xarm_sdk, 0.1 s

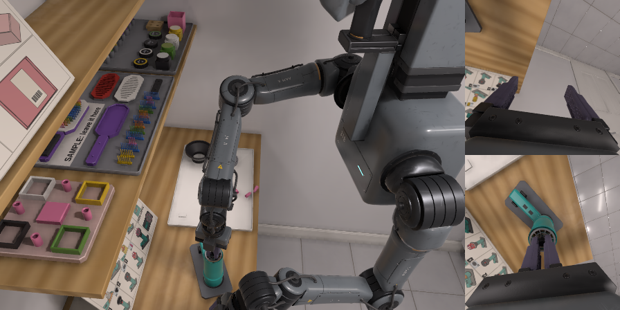R 456 38 171, -1 -5 -100, -91 40 -2, 13. L 478 301 204, 47 6 -88, -2 100 6, 94. Base. Camera 515 698 1175, -11 -73 -67, -99 12 4
right.set_servo_cartesian([455.8, 37.8, 171.2, -179.1, -3.0, -113.9])
right.set_gripper_position(114)
left.set_servo_cartesian([478.4, 301.0, 203.7, 176.1, 28.4, 179.1])
left.set_gripper_position(850)
base.move(0.0, 0.0, 0.0)

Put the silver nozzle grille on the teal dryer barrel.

right.set_servo_cartesian([455.7, 36.8, 165.2, -179.0, -3.0, -113.9])
right.set_gripper_position(4)
base.move(-0.1, -0.1, 0.0)
